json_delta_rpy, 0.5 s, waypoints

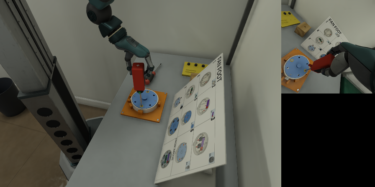R 326 -205 228, -3 -11 -99, 85 -52 3, 37, tips 11 19 124, 24 69 125, 6 73 125. Base. Camera 248 -704 632, 11 69 -71, 98 -21 -5

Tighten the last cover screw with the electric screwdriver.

{"arm": {"position": {"x": -1.0, "y": -0.5, "z": -4.5}, "rotation": {"roll": 0.1, "pitch": 0.2, "yaw": -0.4}, "grip": 0.23, "thumb": {"thumb_x": 10.6, "thumb_y": 14.8, "thumb_z": -2.4}, "index": {"index_x": -0.7, "index_y": -4.9, "index_z": -0.6}, "middle": {"middle_x": 0.1, "middle_y": -7.0, "middle_z": -2.0}}}
